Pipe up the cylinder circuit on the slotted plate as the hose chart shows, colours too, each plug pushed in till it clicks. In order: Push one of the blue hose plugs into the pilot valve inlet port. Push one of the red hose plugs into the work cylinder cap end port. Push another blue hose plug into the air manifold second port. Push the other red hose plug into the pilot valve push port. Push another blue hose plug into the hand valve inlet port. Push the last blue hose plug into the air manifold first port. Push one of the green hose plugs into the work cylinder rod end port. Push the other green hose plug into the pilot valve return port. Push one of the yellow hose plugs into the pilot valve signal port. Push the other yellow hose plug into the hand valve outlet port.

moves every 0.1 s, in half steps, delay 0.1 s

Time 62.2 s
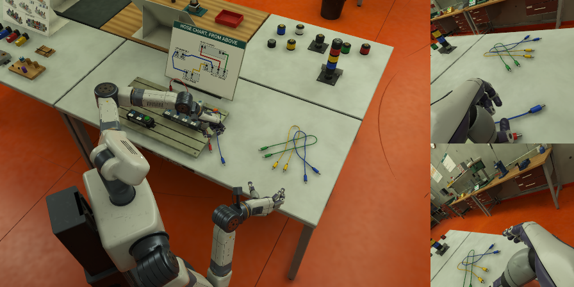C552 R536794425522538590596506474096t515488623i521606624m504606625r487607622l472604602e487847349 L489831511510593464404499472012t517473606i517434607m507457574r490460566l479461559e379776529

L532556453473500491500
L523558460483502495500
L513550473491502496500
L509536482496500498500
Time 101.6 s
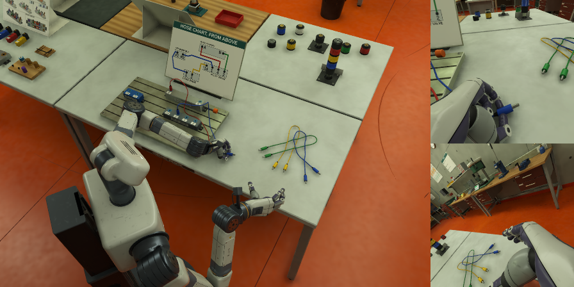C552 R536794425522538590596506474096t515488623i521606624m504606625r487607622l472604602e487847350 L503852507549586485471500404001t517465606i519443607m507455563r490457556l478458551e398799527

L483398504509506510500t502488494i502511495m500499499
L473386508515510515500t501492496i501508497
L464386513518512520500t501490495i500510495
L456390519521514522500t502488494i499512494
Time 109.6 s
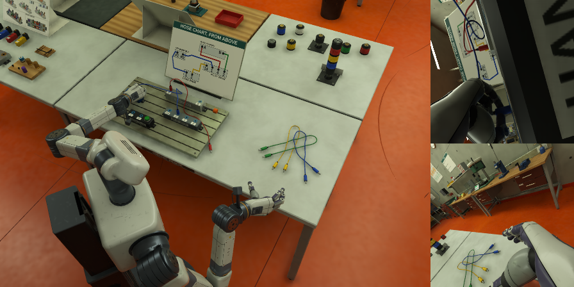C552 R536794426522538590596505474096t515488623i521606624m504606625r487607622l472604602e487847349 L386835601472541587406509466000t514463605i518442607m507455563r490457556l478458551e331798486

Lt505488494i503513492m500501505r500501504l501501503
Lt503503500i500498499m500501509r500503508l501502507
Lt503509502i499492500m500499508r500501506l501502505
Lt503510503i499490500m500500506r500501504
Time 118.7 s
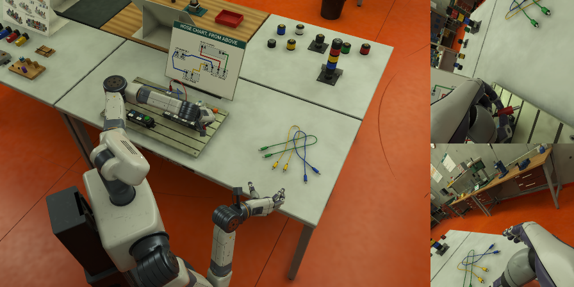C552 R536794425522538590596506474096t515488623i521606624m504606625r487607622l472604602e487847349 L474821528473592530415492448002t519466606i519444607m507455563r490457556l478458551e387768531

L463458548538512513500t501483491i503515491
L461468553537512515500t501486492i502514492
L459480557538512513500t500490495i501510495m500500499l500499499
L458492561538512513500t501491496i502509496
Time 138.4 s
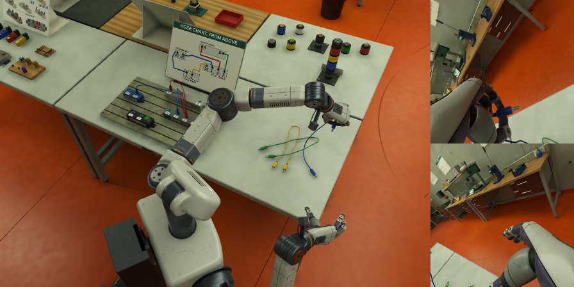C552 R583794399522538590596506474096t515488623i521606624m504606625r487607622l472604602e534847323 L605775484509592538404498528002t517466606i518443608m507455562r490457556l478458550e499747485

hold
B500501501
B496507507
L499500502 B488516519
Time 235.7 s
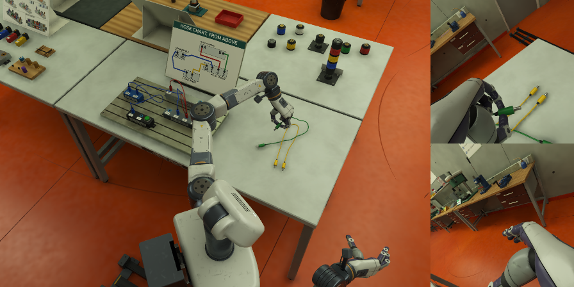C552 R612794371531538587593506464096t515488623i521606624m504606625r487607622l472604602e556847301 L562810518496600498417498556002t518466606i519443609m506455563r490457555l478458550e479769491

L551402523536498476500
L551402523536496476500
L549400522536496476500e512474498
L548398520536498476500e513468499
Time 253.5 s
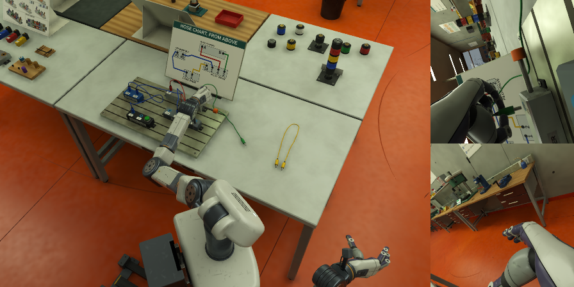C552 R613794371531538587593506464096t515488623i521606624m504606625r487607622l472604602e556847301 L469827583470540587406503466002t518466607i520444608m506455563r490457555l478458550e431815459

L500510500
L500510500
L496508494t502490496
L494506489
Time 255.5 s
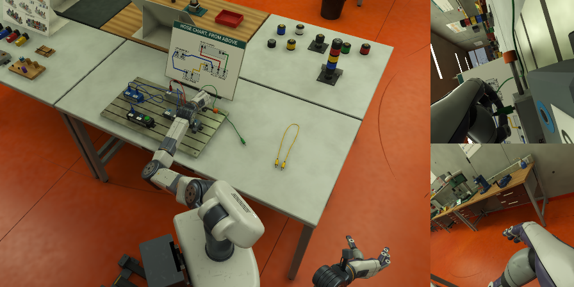C552 R613794370531538587593506464096t515488623i521606624m504606625r487607622l472604602e556847301 L468831582473539588406510467001t517465606i519443608m506455563r490457556l478459551e430816457

L492538503500498494500
L492540503
L490538503496500498500t506474481
L490530503498500499500
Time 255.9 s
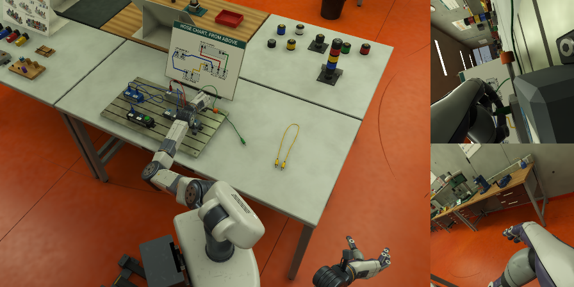C552 R613794370531538587593506464096t515488623i521606624m504606625r487607622l472604602e556847301 L468833582475539589407514467000t515464605i518443608m506455563r490457556l478459551e430816456

L495520502497500503500
L503502499494498508500
L505494498494498510500
L504494500497500507500
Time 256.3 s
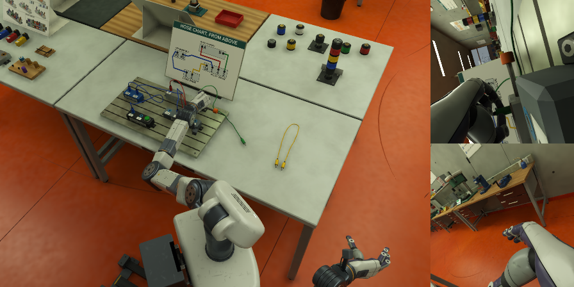C552 R612794371531538587593505464096t515488623i521606624m504606625r487607622l472604602e556847301 L468832582473540587406510466000t516464605i519443608m506455563r490457556l478459551e431818456

hold
Lt505475482i506525481
hold
Lt504479487i505521486
Lt501492496i501508496
Lt500501500i500499500
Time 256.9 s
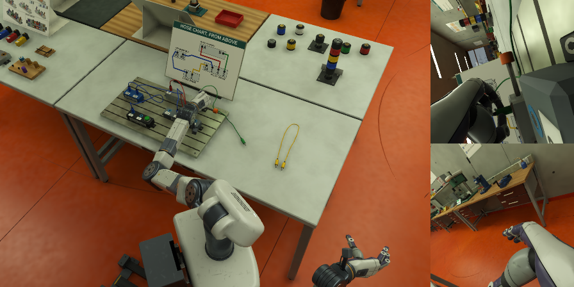C552 R612794371531538587593505464096t515488623i521606624m504606625r487607622l472604602e556847301 L468832582473540587406508467000t516464606i518443608m506455563r490457556l478459551e431817456

Lt500503500i500497500
Lt500504499i500495499
Lt500508500i499492499m500501505r500502504l500500503
Lt501508501m500502507l500501503
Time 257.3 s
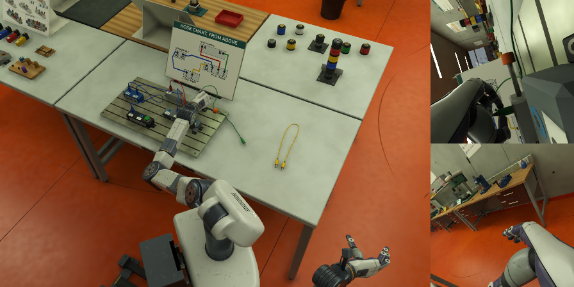C552 R612794371531538587593506464096t515488623i521606624m504606625r487607622l472604602e556847301 L468832582473540588406509467007t516469606i518439608m506455563r490457556l478459551e431817456

Lt501504501i499497500m500502507r500502507l501502506
Lt501500500m500500506r500500504
Lt501498500m500500505r500500502l500500503
L501498498r500500502l500500502
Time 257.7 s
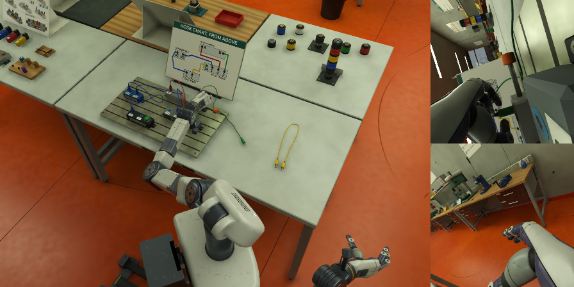C552 R612794371531538587593506464096t515488623i521606624m504606625r487607622l472604602e556847301 L468832582473540587406508467013t517474606i517434608m506457572r490459563l478461557e431817456

L505484483r500500502
L511468468r500500502
L516452457498500499500r500500502l501500501
L520442456496500498500
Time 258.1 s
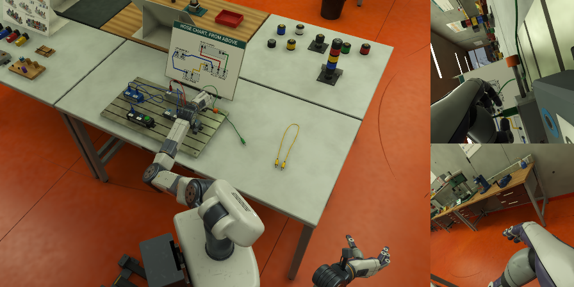C552 R612794371531538587593506464096t515488623i521606624m504606625r487607622l472604602e556847301 L470828578473540587406508467012t518473607i517434608m506457574r490459565l478461559e430820453

L522444462487500495500r500501501
L521454470477498493500
L521462474470500490500
L527462472466500488500
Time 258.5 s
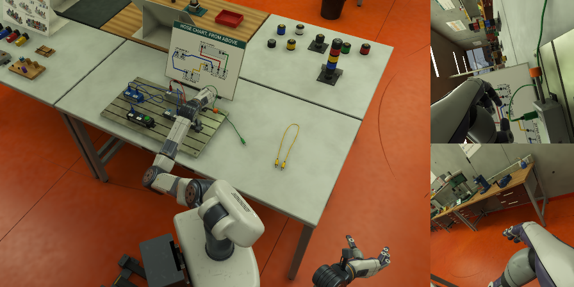C552 R613794371531538587593506464096t515488623i521606624m504606625r487607622l472604602e556847301 L474818571474550583407508465012t518472607i517434608m506457574r490460566l479461559e430818455

L533468468462500487500
L540472467462500487500
L542482465460500486500
L542488465462500487500
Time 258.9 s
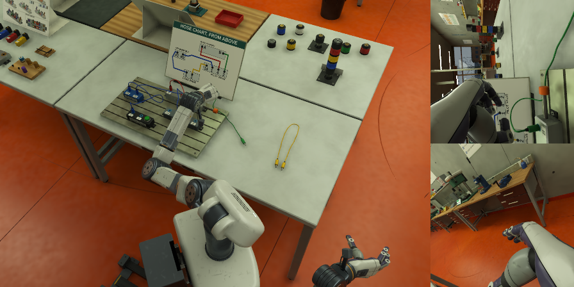C552 R613794371531538587593506464096t515488623i521606624m504606625r487607622l472604602e556847301 L481813564480571568407508464012t518472607i517434608m506457574r490460566l479461559e431812461

L542496465462500487500
L544504466462500487500e519484527
L546510467460500486500
L546514467462500487500
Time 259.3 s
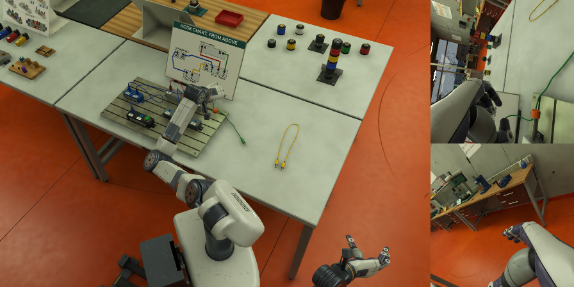C552 R612794371531538587593506464096t515488623i521606624m504606625r487607622l472604602e556847301 L490813556487587547408507462012t518472607i517434608m506457574r490460566l479461559e434808467

L543518468462500487500
L542520467461500484500
L541524469461500484500e520496515
L541526469462500487500e521500513
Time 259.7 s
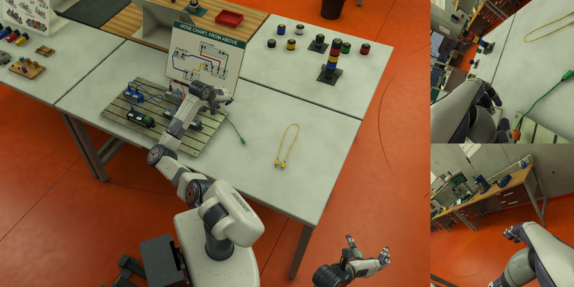C552 R612794371531538587593506464096t515488623i521606624m504606625r487607622l472604602e556847301 L499817548496597522409506460012t518472607i517434608m506457574r490460566l479461559e437806470

L540528471462500487500
L538530470462500487500e508488512
L536534471462500487500e503484510
L534538471462500487500e503488508
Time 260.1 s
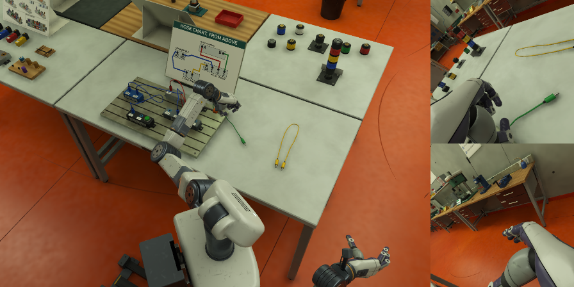C552 R613794371531538587593506464096t515488623i521606624m504606625r487607622l472604602e556847301 L507823541505600496409503459012t518472607i517434608m506457574r490460566l479461559e439804473

L532540474463500485500e505490509
L532542474463500485500e505486509
L527546476462500487500e504482510
L523546477464500487500e506482511
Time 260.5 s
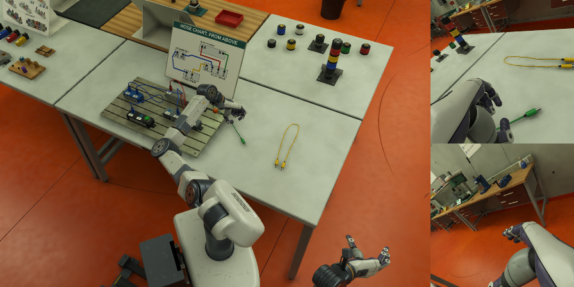C552 R613794371531538587593506464096t515488623i521606624m504606625r487607622l472604602e556847301 L514831535515595471409501458012t518473607i517434608m506457574r490460566l479461559e441801475

L517550481470500488500e505488509
L516548483478500491500e504490506
L511546485487498495500
L507536488
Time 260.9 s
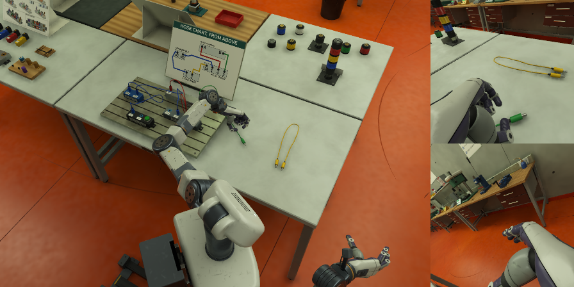C552 R613794371531538587593506464096t515488623i521606624m504606625r487607622l472604602e556847301 L518840530521586454409499458012t518473607i517434608m506457574r490460566l479461559e441799476

L503522493
hold
hold
hold
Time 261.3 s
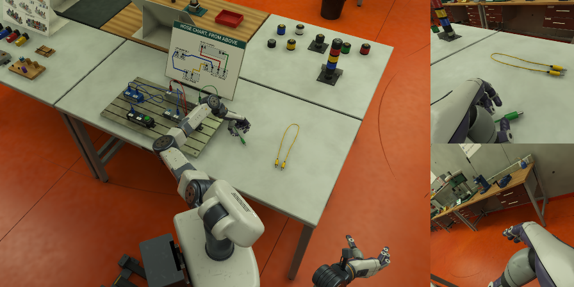C552 R613794371531538587593506464096t515488623i521606624m504606625r487607622l472604602e556847301 L518844529522586453409500458012t518473607i517434608m506457574r490460566l479461559e441800475

L503508497
L505518493
L506528490500502500500
L507532488
L506532490
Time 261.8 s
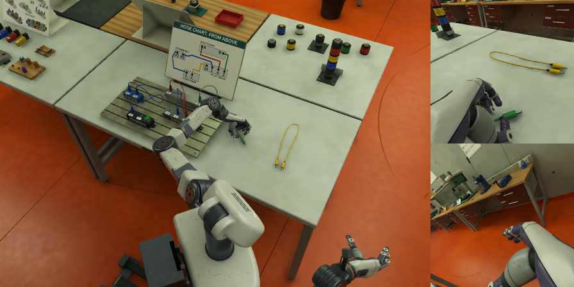C552 R612794371531538587593506464096t515488623i521606624m504606625r487607622l472604602e556847301 L519848528521586453409500458012t518473607i517434608m506457574r490460566l479461559e441801475

L506530492
L502524494e504514495
L502518496
hold
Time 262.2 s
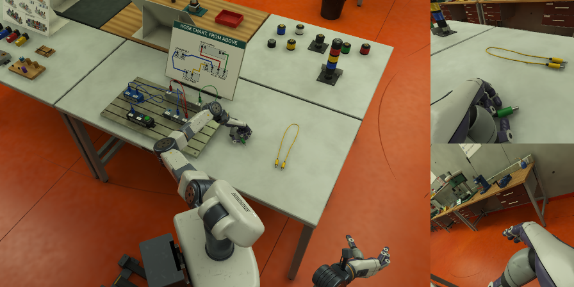C552 R613794371531538587593506464096t515488623i521606624m504606625r487607622l472604602e556847301 L520853526521586453409500458012t518473607i517434608m506457574r490460566l479461559e442804474

L500504500
hold
Lt499500500
hold
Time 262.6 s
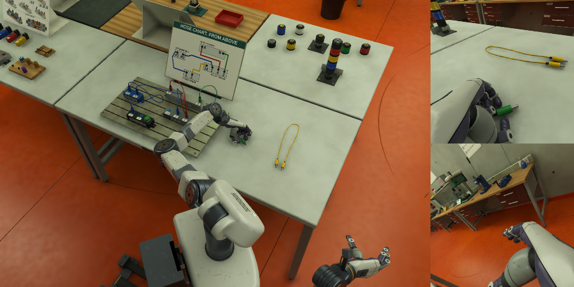C552 R612794371531538587593506464096t515488623i521606624m504606625r487607622l472604602e556847301 L520854526521586453409500458012t518472606i517434607m506457574r490460566l479461559e442804474

Lt500495500i501505500
hold
hold
Li500505500
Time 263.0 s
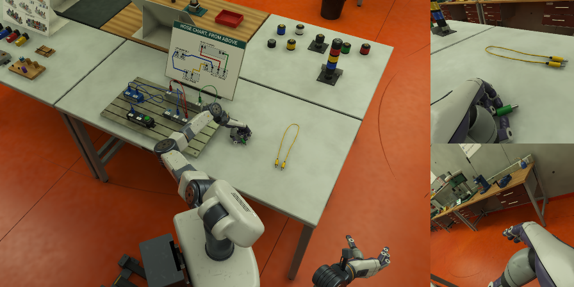C552 R612794371531538587593506464096t515488623i521606624m504606625r487607622l472604602e556847301 L520854526521586453409500458006t518468606i518438607m506457574r490460566l479461559e442804474

hold
Lt499498500i500504500
Lt499499499i500502499
Lt500492496i501508496m500500498r500499498l500500498
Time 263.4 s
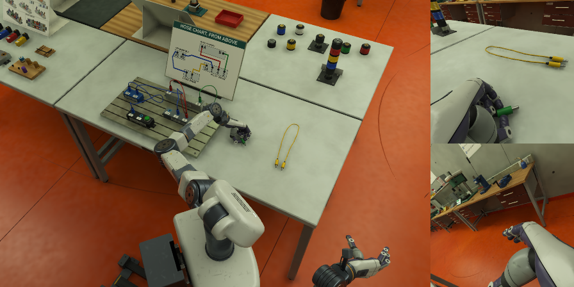C552 R613794371531538587593506464096t515488623i521606624m504606625r487607622l472604602e556847301 L520854526521586453409500458003t518467606i518441608m506457574r490460566l479461559e442804474

Lt501486492i503514492m500500497r500500497
Lt501484492i503515491m500500497r500500497l501500497
Li503515491m500500497r500500497
Lt502484492m500500497r500500497l501499498
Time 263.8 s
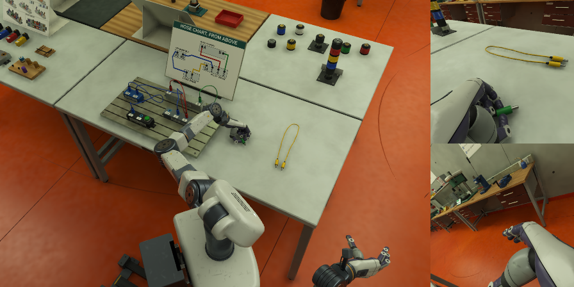C552 R612794371531538587593506464096t515488623i521606624m504606625r487607622l472604602e556847301 L520854526521586453409500458001t518465605i519443607m506457570r490460562l479461556e442804474

Lt501486493i502514493m500500497r500500497l500500498
Lt501485492i502515492m500500497r500500497l500500498
Li502516491m500500497l500500498
Lt502484491i502516490m500500497r500499497l500499498
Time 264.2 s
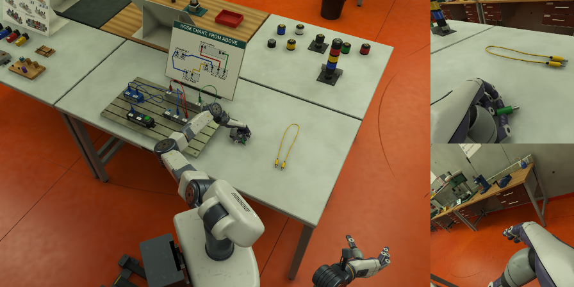C552 R612794371531538587593506464096t515488623i521606624m504606625r487607622l472604602e556847301 L520854526521586453409500458001t518465606i520443608m507457567r490460559l479460554e442804474

L500498500m500500497l500499498
L501480503502502501500t502483490i503517489m500499498l500499498
L503454510504502500500t501484491i503515491m500499498r499499499
L506426522512502503500t501489494i502511494r499499499l500499499e499470513
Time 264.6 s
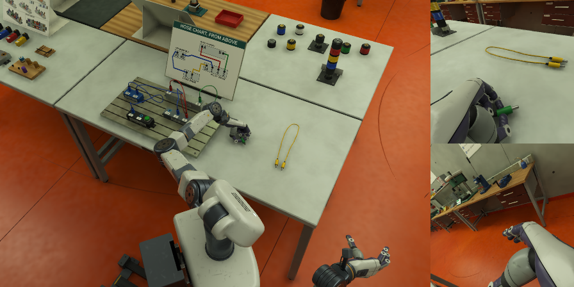C552 R613794371531538587593506464096t515488623i521606624m504606625r487607622l472604602e556847301 L520850527521586454409500459001t518465606i519443607m507456563r490459557l478459551e441802475

L509408532520504504500t500493496i501508496m500499498l500499499e502464516
L509400541528506505500t501492496m500499499r500499499e505458519
L509398547534508507500r500498499e509456521
L507400551537508509500e513458521
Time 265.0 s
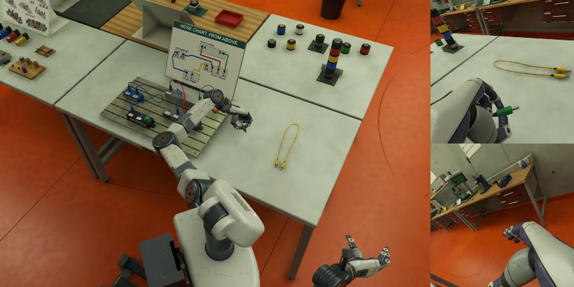C552 R613794371531538587593506464096t515488623i521606624m504606625r487607622l472604602e556847301 L522832535516594469407504463002t518466606i518443608m506455562r490458556l478458551e442794478

L505398552539510510500t500491496i502509495m500500501e518458520
L500402552539508510500t500492496i502508495e518462518
L497402555540508508500
L487404553539508510500
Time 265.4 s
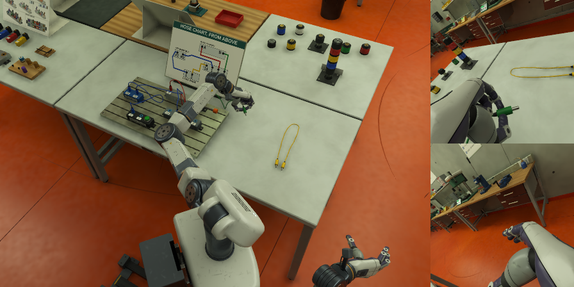C552 R612794371531538587593506464096t515488623i521606624m504606625r487607622l472604602e556847301 L522812546509599495405507469002t517466606i519443608m506455563r490457555l478458551e446786482

L475408550537508509500i501508496
L454414544537508509500
L434428535538508507500e493512495
L412448520537508509500t501491496i502509495e481538483
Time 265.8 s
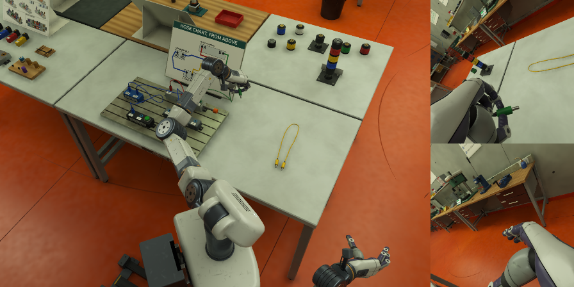C552 R613794371531538587593506464096t515488623i521606624m504606625r487607622l472604602e556847301 L513795556504598520403509477002t517466606i519443608m506455563r490457555l478458551e446783483

L399462508539508510500t501489495i502511494e471552475
L392476495539508510500t501488494i501512493e462562465
L391486487539508510500t502486492i501514491e460562460
L391500481539508510500t502484491i501515491e458568450
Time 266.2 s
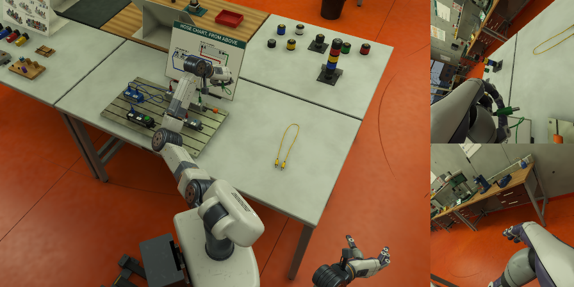C552 R613794371531538587593506464096t515488623i521606624m504606625r487607622l472604602e556847301 L493789557500589545402508485001t517466606i520443608m506455563r490457555l478458551e440795477

L394516478537508509500t503482489i502516489e460570445
L403540478537508509500e461580432
L415562480537510509500e467584424
L433584483537508509500t502484491i502515491e477590415
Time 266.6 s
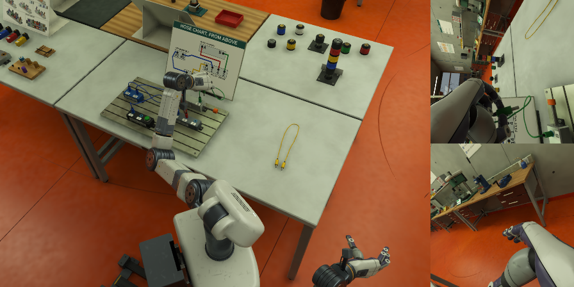C552 R612794371531538587593506464096t515488623i521606624m504606625r487607622l472604602e556847301 L473795554499574567400505492001t517465606i519443607m506455563r490457555l478458551e432810463

L451596488537508509500t502489494i502511494m500500499e491588412
L469608492535508510500t501493496i500507496e503586413
L481606494531508508500i499507496e499568418
L491586496522506505500e478530433
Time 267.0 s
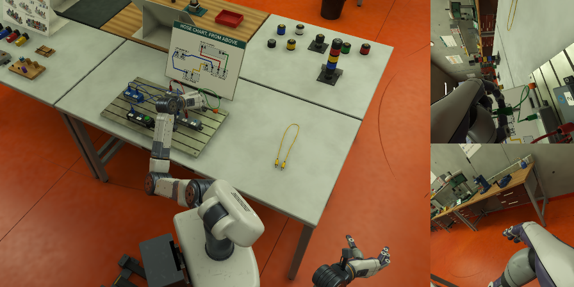C552 R612794371531538587593506464096t515488623i521606624m504606625r487607622l472604602e556847301 L465814553499556583400500498002t517465606i519443608m506455562r490457555l478458551e431827447

L494564498i501508496e431470446
L496550498e413434460
L494548498500500500500t502492496i501509495m500500501e431436474
L496540498t502490495i502511494e461460484
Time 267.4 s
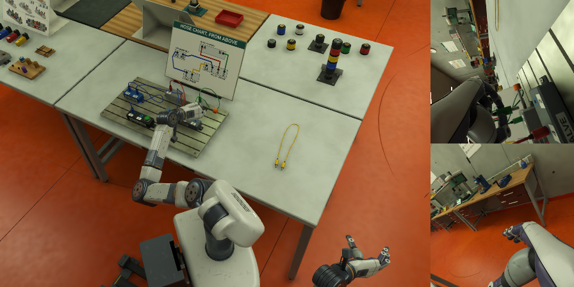C552 R612794371531538587593505464096t515488623i521606624m504606625r487607622l472604602e556847301 L464825552499552586400499500002t517465606i519443608m506455562r490457555l478458551e418818438

L499524502t501491496i501510495e484482491
L500510500t501493497i500508496
hold
hold
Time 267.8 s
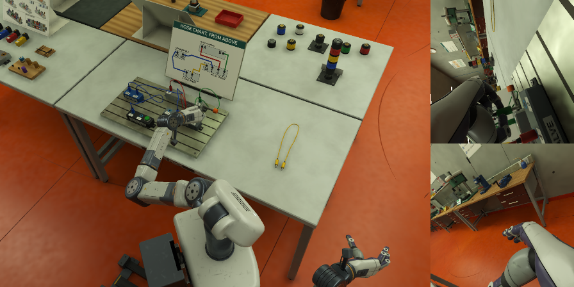C552 R613794371531538587593506464096t515488623i521606624m504606625r487607622l472604602e556847301 L464829552499551586400499500002t518466606i518443608m506455563r490457555l478458551e416816437

Lt501492496
hold
L502500501e496496498
L503502499505500498500e481476494
L503508499510500496500e464454487
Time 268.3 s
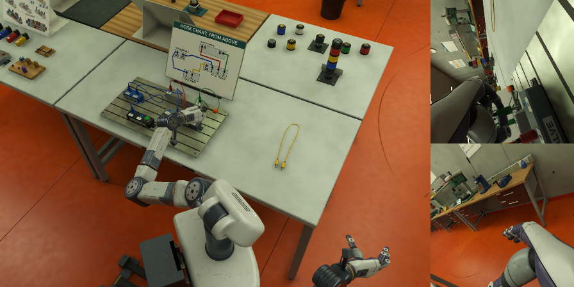C552 R613794371531538587593506464096t515488623i521606624m504606625r487607622l472604602e556847301 L465829552500551586400500500002t518466606i518443608m506455563r490457555l478458551e415815437

L499510497513500495500e464452487
L499512497513500495500e476466490
L499510497e488482493
L500510500e497496497
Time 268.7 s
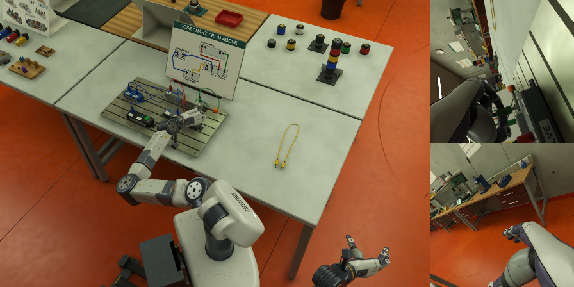C552 R612794371531538587593505464096t515488623i521606624m504606625r487607622l472604602e556847301 L465831552501544590400503500002t518466606i518443608m506455563r490457555l478458551e410807435

L500510500e501502498
L499512502e501502498
L497512501e501502498
L498512499
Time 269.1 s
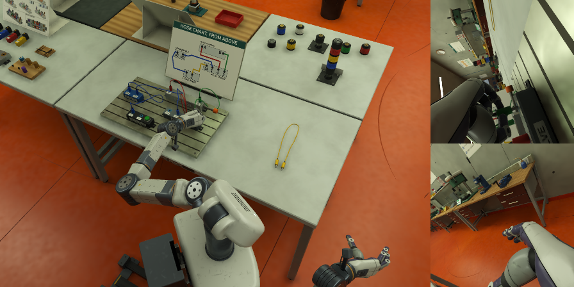C552 R612794371531538587593506464096t515488623i521606624m504606625r487607622l472604602e556847301 L464832552501543590400503500002t517466606i518443608m506455563r490457555l478458551e410807435

L500510500500500500500i502509495
Lt501490495i502511494
Lt502488494i503513493
Lt502486493i503514492
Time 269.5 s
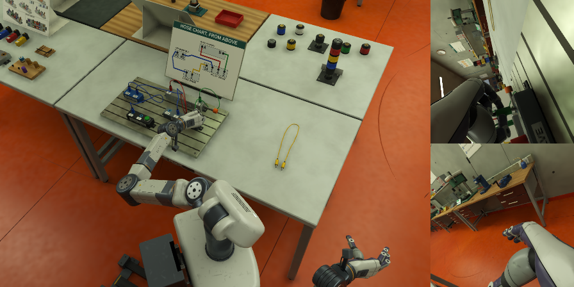C552 R613794371531538587593506464096t515488623i521606624m504606625r487607622l472604602e556847301 L465833552501543590400504500001t516465606i518443608m506455563r490457555l478458551e410808435

Lt503485491i504516490
L497506501500500500500t504477485i505522484r500500501l500500501e498496499
L496508500t505474482i506524481e496494498
L493510501499500497500t505473481i506525480e498496499
L493516501500500496500r500500499l501500500e501504498
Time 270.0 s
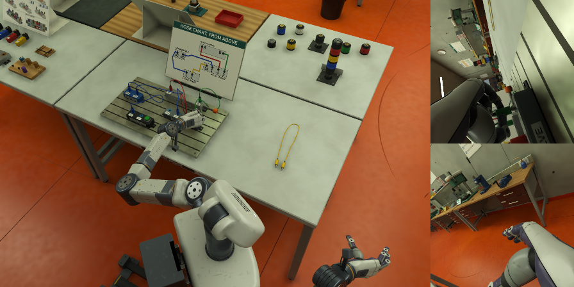C552 R613794371531538587593506464096t515488623i521606624m504606625r487607622l472604602e556847301 L464833552501543590400504500001t516465605i519443607m506455563r490457556l478458551e409807435

L495520502499500493500e501504498
L495526502499500493500e501506498
L495528502499500493500e503506499
L492532503499500493500e503508497
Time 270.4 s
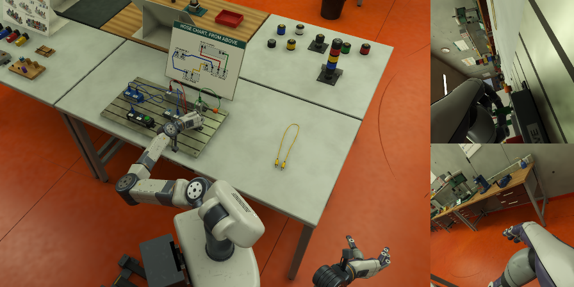C552 R613794371531538587593506464096t515488623i521606624m504606625r487607622l472604602e556847301 L464834552504543590400509500000t515464605i518443607m506455563r490457556l478458551e409807435

L491534505499500493500e505510498
L491534505498500495500e505512498
L491526505500500496500e503510497
L490526504e503508497
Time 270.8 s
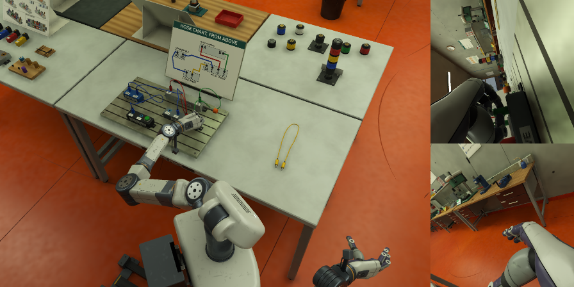C552 R613794370531538587593506464096t515488623i521606624m504606625r487607622l472604602e556847301 L464836552506543590401514500000t513463604i518442607m506455563r490457556l478458551e410807435

L494516504498500504500e497494501
L504500502497500512500
L508492501499500513500
hold
